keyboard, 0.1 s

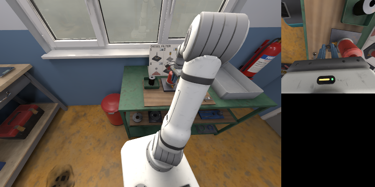R 252 478 545, 1 100 1, -26 0 97, 16. Camera 640, 0 76 65, 100 0 0

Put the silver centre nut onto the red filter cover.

> d4 r16 w15 q7 x5
